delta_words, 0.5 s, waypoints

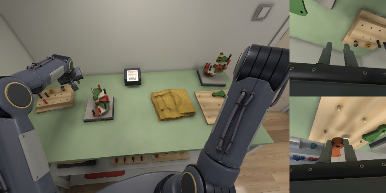R 507 625 470, 43 84 32, -60 0 80, 25. L -393 550 573, -22 88 41, -88 0 -47, 26. Base. Head -15 49. Camera 728, 0 76 65, 100 0 0

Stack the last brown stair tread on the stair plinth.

R left 165 up 66 away 9 tipnear 9 ccw 24 tipleft 7 close 10 L left 169 down 35 away 12 tipaway 5 tipleft 3 B500500500
